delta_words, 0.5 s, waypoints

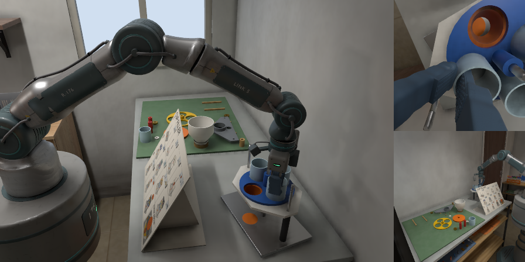R 217 555 647, 0 100 0, 40 0 92, 5. Base. Camera 733, -1 49 87, 100 1 0

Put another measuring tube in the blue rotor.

R right 0 tipaway 0 open 13 B500500500
